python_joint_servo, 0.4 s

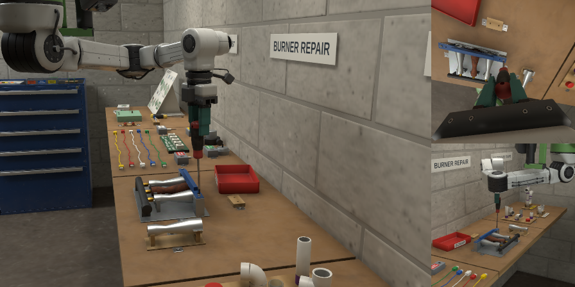R joints -54 82 82 113 -86 -100 98, 723 -13 244, 0 0 -100, 40 -91 0, 31. Torso joints 475. Base. Camera 476 -1125 481, 25 94 -23, 97 -25 1
arm.servo_j([-0.948, 1.440, 1.432, 1.981, -1.504, -1.746, 1.708])
arm.gripper.move(0.031)
torso.move(0.475)
base.move(0.000, 0.000, 0.000)

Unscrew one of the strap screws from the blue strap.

arm.servo_j([-0.940, 1.437, 1.440, 1.972, -1.497, -1.742, 2.348])
arm.gripper.move(0.000)
